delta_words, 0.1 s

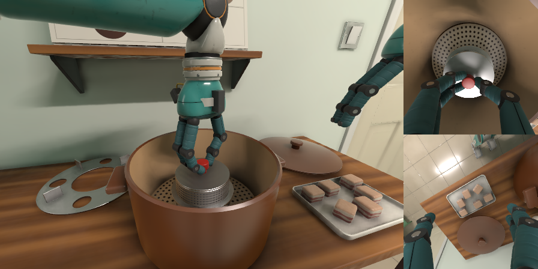R 318 75 256, 0 100 0, -98 0 20, 126, tips 0 -75 146, 12 74 147, -12 74 147. L 4 160 262, 2 100 -1, 75 0 66, 12, tips 0 13 145, 12 -15 146, -12 -17 146. Base. Head -14 22. Camera 275, 0 37 93, 100 0 0

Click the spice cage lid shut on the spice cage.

R right 5 down 11 away 7 ccw 3 close 6t500508500i500492500m500492500 L down 1 close 12t500487495i500510497m500512496 B500500500 E501500
